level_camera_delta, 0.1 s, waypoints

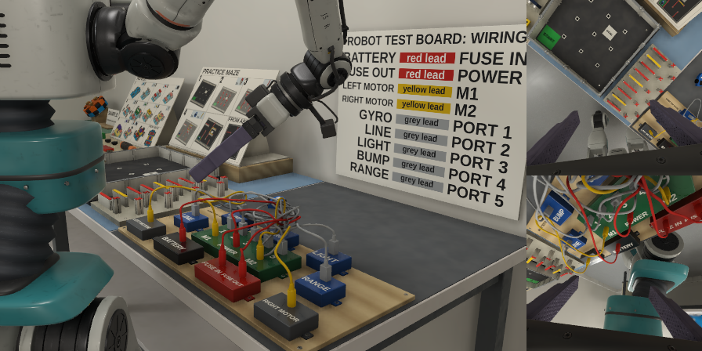R -93 187 817, -75 65 11, -15 0 -99, 128. L -353 33 1164, 0 100 0, 100 0 -4, 128. Base. Camera 364, 0 25 97, 100 0 0

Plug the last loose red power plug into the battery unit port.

R580500507500500501500 L499500500 B500500500
